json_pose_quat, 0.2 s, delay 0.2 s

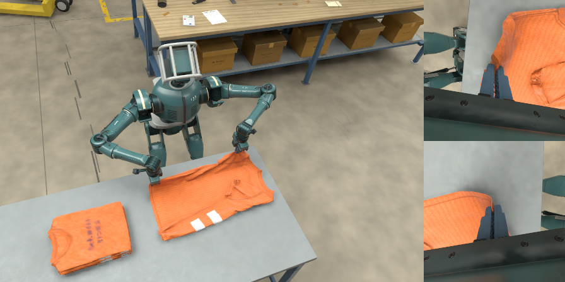R 426 -261 894, -15 -1 -99, -99 1 15, 3. L 388 244 925, -10 0 -99, 99 0 -10, 4. Base. Camera 1394 -455 2407, -57 30 -76, 37 93 9
{"right": {"position": [0.426, -0.261, 0.894], "rotation": [0.057, 0.701, -0.709, -0.052], "gripper": 0.003}, "left": {"position": [0.388, 0.244, 0.925], "rotation": [0.038, -0.706, -0.706, 0.035], "gripper": 0.004}, "base": [0.000, 0.000, 0.000]}

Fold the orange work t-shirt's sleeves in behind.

{"right": {"position": [0.443, -0.262, 0.900], "rotation": [0.068, 0.700, -0.708, -0.062], "gripper": 0.001}, "left": {"position": [0.411, 0.244, 0.932], "rotation": [0.044, -0.706, -0.706, 0.042], "gripper": 0.001}}
